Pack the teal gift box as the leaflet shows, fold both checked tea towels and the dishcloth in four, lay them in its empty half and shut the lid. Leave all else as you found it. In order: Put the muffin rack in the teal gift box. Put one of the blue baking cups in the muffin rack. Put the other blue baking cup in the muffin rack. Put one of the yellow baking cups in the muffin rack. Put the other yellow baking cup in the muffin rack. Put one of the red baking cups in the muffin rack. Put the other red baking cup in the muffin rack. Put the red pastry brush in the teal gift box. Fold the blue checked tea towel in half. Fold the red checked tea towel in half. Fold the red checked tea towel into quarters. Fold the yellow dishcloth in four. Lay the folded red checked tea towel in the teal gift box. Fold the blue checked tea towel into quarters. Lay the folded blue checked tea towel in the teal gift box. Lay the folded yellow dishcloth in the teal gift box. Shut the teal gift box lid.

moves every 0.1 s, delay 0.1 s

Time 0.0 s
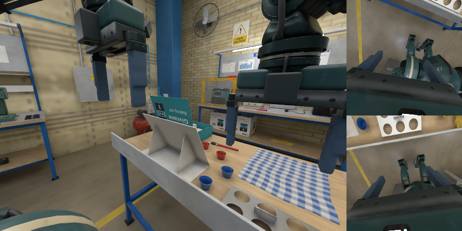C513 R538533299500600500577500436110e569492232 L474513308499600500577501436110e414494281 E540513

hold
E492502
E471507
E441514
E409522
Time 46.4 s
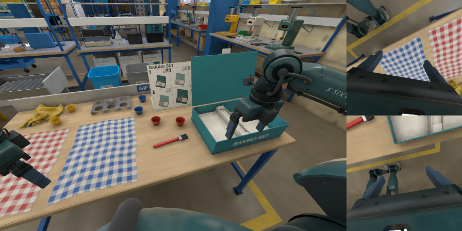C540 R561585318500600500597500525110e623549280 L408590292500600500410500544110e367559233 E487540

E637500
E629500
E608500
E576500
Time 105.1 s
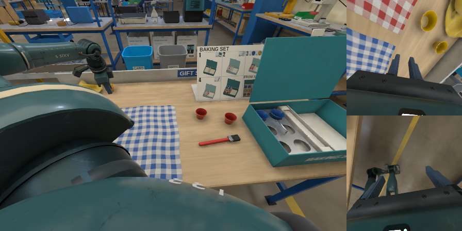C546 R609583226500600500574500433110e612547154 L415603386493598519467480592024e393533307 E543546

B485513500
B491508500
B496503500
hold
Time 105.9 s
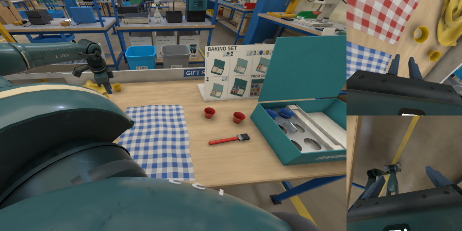C546 R609583226500600500574500433110e612547154 L415603386493598519467480592024e392533307 E543546

L494501527
L491504538
L489507544
L489509545
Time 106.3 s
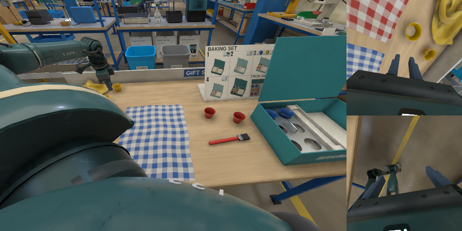C546 R609583226500600500574500433110e612547154 L412603396493598518467481592024e397537314 E543546

L490512541
L491517536
L491522532
L493523525
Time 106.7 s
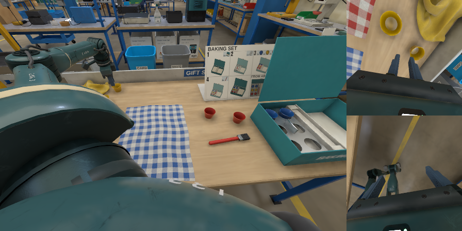C546 R609583226500600500574500433110e612547154 L407610415493598517467481593024e414548333 E543546

L495522517
L497514509
hold
hold
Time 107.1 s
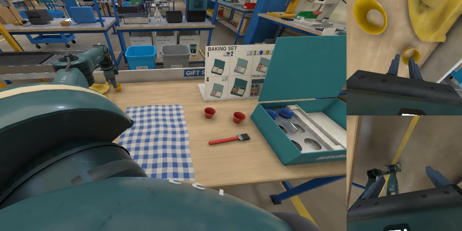C546 R609583226500600500574500433110e612547154 L406618421493598518467481593024e424553338 E543546

hold
hold
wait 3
L500501500
hold
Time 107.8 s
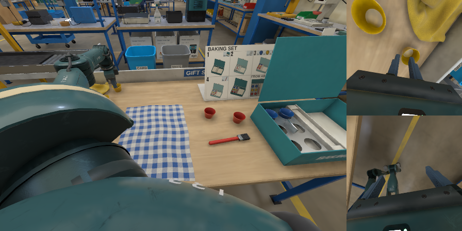C546 R609583226500600500574500433110e612547154 L405617421493598518467480592024e424553338 E543546

hold
hold
L500506500500500500497
L500512500
L500515499500500500496
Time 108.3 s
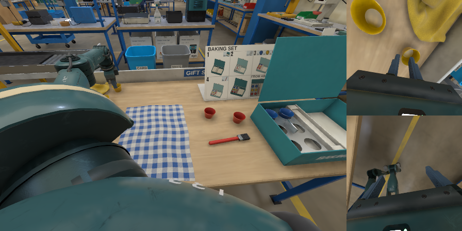C546 R609583226500600500574500433110e612547154 L405619421493598518467480593021e425554339 E543546

L499514499
L499508500
L501503500
L500500500
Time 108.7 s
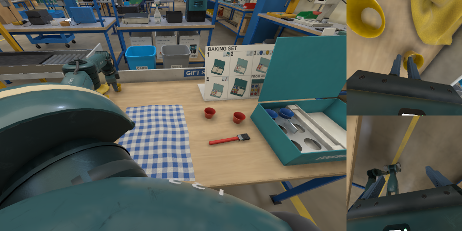C546 R609583226500600500574500433110e612547154 L405624421493598518468480593017e427556339 E543546

hold
hold
L500500500500499500494
hold
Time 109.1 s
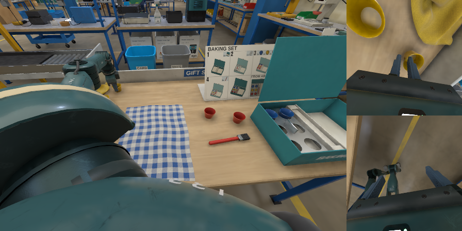C546 R609583226500600500574500433110e612547154 L405624421493598518467480593017e427556339 E543546

L500500500500500500500
L500500500500501500497
hold
L500500500500500500497
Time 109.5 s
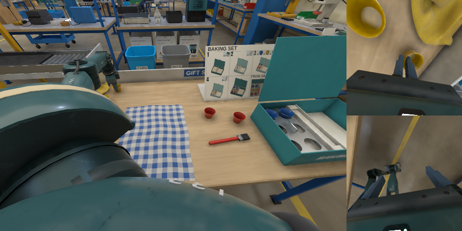C546 R609583226500600500574500433110e612547154 L405624421493598518467480592007e427556339 E543546

hold
hold
hold
hold
L501488498
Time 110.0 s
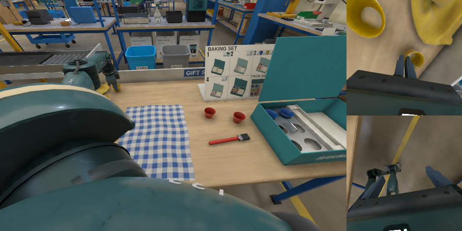C546 R609583226500600500574500433110e612547154 L405624421493598518467480592005e427556339 E543546

L503477495
L506472489
L511473486500501499500
L517475483500502499500
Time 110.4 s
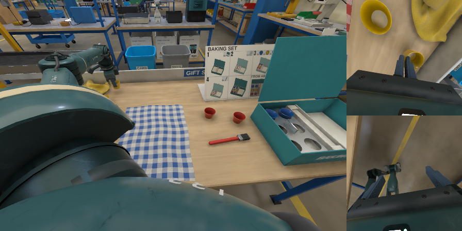C546 R609583226500600500574500433110e612547154 L408613417493598519468480592005e414549332 E543546

L523478481500502500500
L530480479499502500500
L535481479499502499500
L540483478499502499500
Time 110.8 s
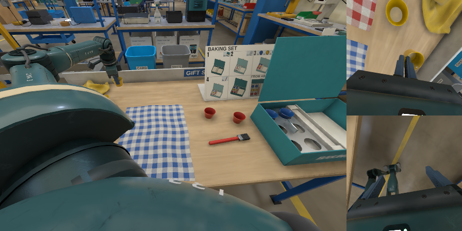C546 R609583226500600500574500433110e612547154 L420604409493598519470480593005e406543325 E543546

L543485477499503500500
L545487477
L547488476499502500500
L547489476499502499500
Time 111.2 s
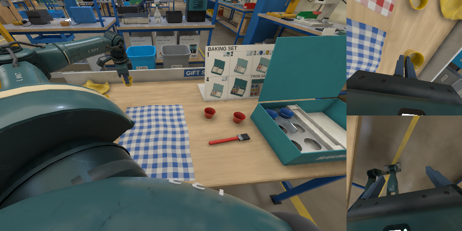C546 R609583226500600500574500433110e612547154 L437599400493598519473480594005e404542324 E543546

L547492476500502499500
L545494477500502500500
L544495477499502500500
L541496478499502500500
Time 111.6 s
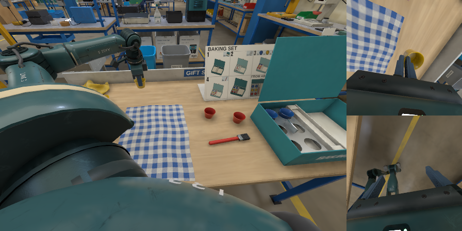C546 R609583226500600500574500433110e612547154 L457595390494598519476480595005e406543326 E543546

L539498479499502500500
L539499479500502500500e515505513
L539499479e517504514
L539498479500501500500
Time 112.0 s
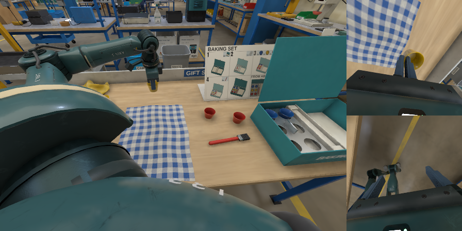C546 R609583226500600500574500433110e612547154 L477594380495598520478480595005e414546333 E543546

L539498479499502500500
L539499479
L540499479500501499500
L540499479500502499500
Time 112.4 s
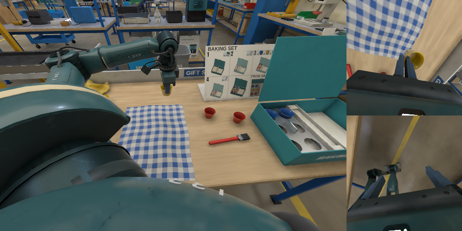C546 R609583226500600500574500433110e612547154 L494593371496598519480480596005e425549339 E543546

L539499479
L540499479500501500500
L540499479500501500500
L540499479499502500500
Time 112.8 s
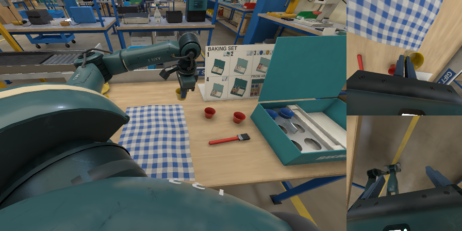C546 R609583226500600500574500433110e612547154 L510593363496598520482480596005e436552344 E543546

L540500479
L541500480500501500500
L541500480500501500500e542495503
L541499479500502500500e539487502
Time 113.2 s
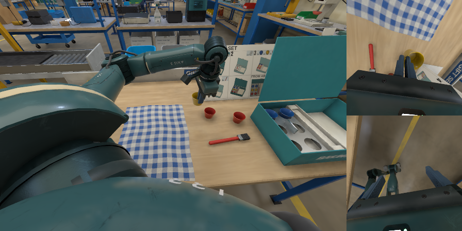C546 R609583226500600500574500433110e612547154 L530593353496598519484481597005e458553347 E543546

L541499479e540490499
L541500479500501499500e542491496
L540500481500501499500e539491494
L532499485e533495493
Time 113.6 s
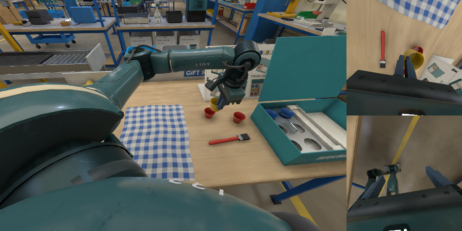C546 R609583226500600500574500433110e612547154 L546593345497598519486480597005e472550347 E543546

L522500489500501500500e523499494
L510500494e511499497
L503500498
hold
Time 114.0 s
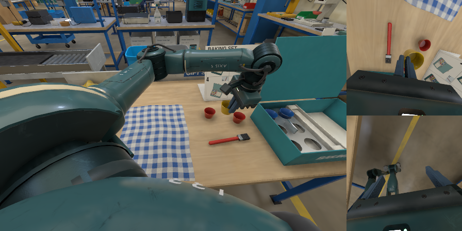C546 R609583226500600500574500433110e612547154 L554593341497598519487480597005e482548345 E543546

hold
E498500
E481500
E452500
E421500
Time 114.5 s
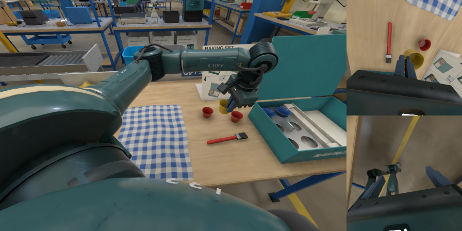C546 R609583231500600500577500436110e615547158 L549593343496598519483480597005e478548344 E541546

E401500
E401500
E422500
hold
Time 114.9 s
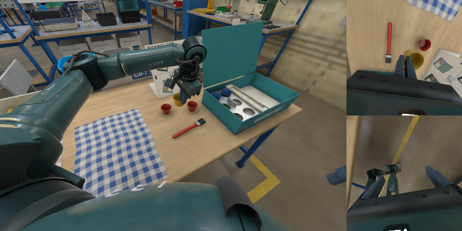C546 R597583277500600500597500475110e633547214 L496593354488598516443481580005e430548324 E516546

hold
hold
hold
hold
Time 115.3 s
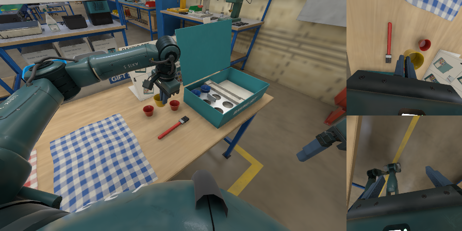C546 R594583284500600500598500482110e634547223 L487593353487598515438480576005e424548319 E512546

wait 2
B502499500
B507494500
B515487500
B524480500
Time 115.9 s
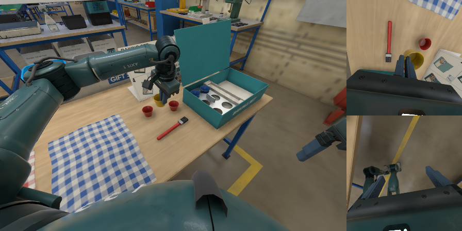C546 R594583284500600500598500481110e634547223 L487593353488598515438481576005e423548318 E512546

B531474500
B536470500
B538468500
B539467500
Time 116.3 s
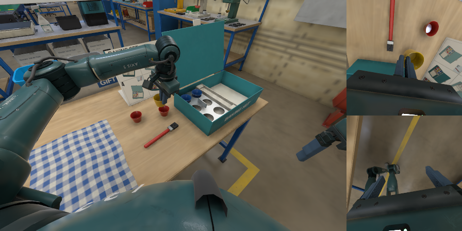C546 R594583284500600500598500482110e632547222 L487593353487598515438481576005e422548317 E512546

B537469500
B533473499
B526478499
B519484500
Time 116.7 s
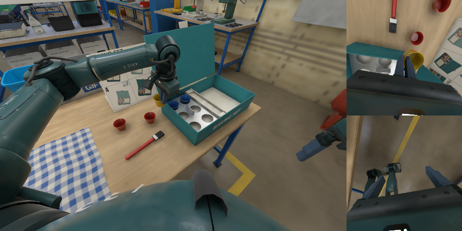C546 R594583284500600500598500482110e634547223 L487593353487598515438481576005e424548318 E512546

B511491500
hold
hold
hold
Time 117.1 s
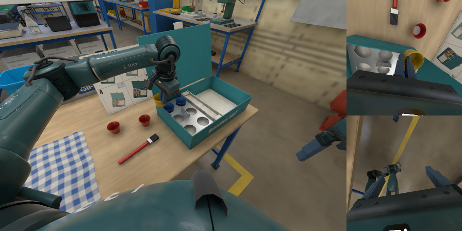C546 R594583284500600500598500482110e634547223 L487593353487598515438481576005e424548319 E512546

hold
hold
hold
hold
L511500499
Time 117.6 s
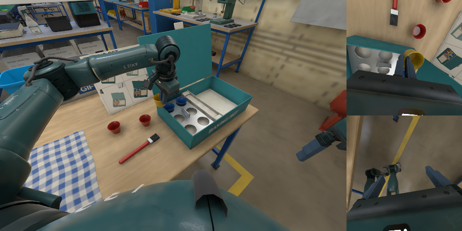C546 R594583284500600500598500482110e634547223 L487593353487598515438480576005e424548319 E512546

L524500499
L534500499
L539500499
L540500500
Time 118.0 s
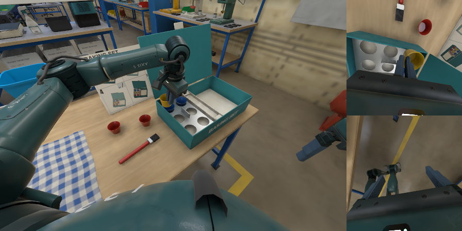C546 R594583284500600500598500481110e634547223 L496593353487598515438481576005e432548320 E512546

L537501502
L533502505
L530504507501501499500
L527513508
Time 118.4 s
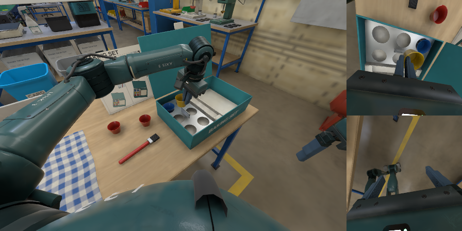C546 R594583284500600500598500482110e634547223 L513593355487598515438481576005e452547321 E512546

L524523508
L517524507
L511519506
L505511503
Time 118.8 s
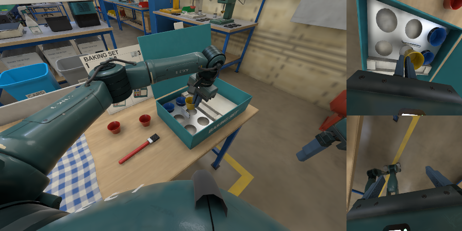C546 R594583284500600500598500482110e634547223 L522601358487598515438480576005e460550319 E512546

hold
hold
hold
hold
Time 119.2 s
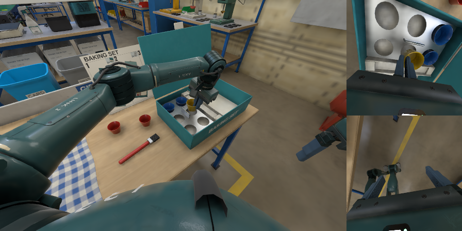C546 R594583284500600500598500482110e634547223 L523604359488598516438480576005e461551319 E512546

L499503501
L499507501
L499511501
L499513501
L499514500
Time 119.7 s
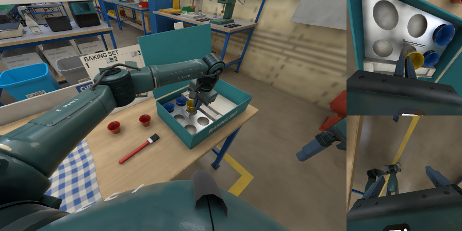C546 R594583284500600500598500482110e634547223 L523606359488598515438480576005e461552319 E512546

L500514500
L500511500
L500507500
L500503500
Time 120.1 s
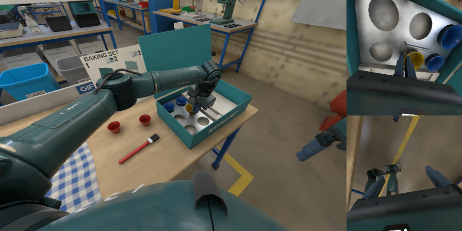C546 R594583284500600500598500482110e634547223 L523612359488598515439480576005e461555318 E512546

hold
hold
L500500500
L500501500
L500503500
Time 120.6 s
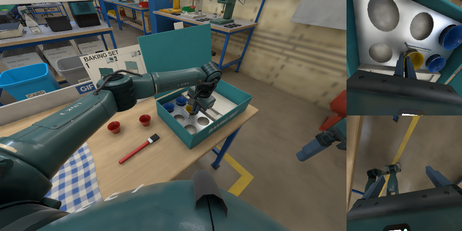C546 R594583284500600500598500482110e634547223 L523613359488598516438480576005e461556318 E512546

L500504500
L500504500
L500500500
hold
